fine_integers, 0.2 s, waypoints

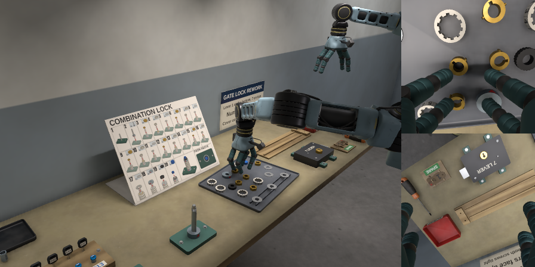R 472 -200 379, 0 0 -100, 44 90 0, 112, tips 19 -66 131, 19 66 131, -19 66 131, -19 -66 131. L 545 262 53, 0 1 -100, 0 100 1, 32, tips 19 24 131, 19 -24 131, -19 -24 131, -19 24 131. Base. Camera -143 1153 660, 66 -64 -39, -69 -72 2
47165,-19960,37856,-7175,-30571,47,11170,1856,-6586,13115,1857,6571,13121,-1857,6571,13121,-1857,-6571,13121,54549,26199,5311,-74,-31384,-86,3162,1857,2426,13120,1857,-2355,13053,-1857,-2376,13092,-1857,2367,13135,0,0,0

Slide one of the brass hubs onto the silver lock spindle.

47147,-19940,37865,-7175,-30567,37,11170,1856,-6583,13116,1857,6567,13122,-1857,6567,13122,-1857,-6567,13122,54910,24916,4566,54,-31438,14,3124,1857,2423,13124,1857,-2326,13052,-1857,-2352,13081,-1857,2313,13054,1,4,-1
